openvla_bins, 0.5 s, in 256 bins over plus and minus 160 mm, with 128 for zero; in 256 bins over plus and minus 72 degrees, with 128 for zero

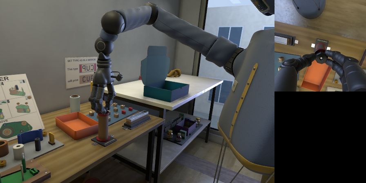R -145 69 835, -4 97 25, -46 20 -87, 27, tips 0 -24 177, 15 24 178, -15 27 178. Camera 438, 5 -97 -25

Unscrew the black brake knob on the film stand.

125 127 128 132 38 105 19 128 136 123 128 121 125 128 122 125
